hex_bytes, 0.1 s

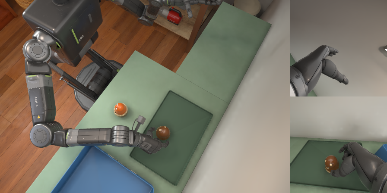R 70 902 116, 42 80 43, 72 0 -70, 48, tips 15 3 124, 15 90 126, 6 43 75, -10 41 66, -22 40 59. L 220 577 553, 41 -17 -90, -85 29 -44, 96, tips 15 12 123, 21 -106 124, 4 -106 125, -13 -107 122, -28 -104 102. Base. Camera 986, 0 95 32, 100 0 0

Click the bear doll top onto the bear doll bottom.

80E805857800800800800800800800800800800800800800800800800800800800800800800800800800000800800800800800800800800800800800800800800800800800800
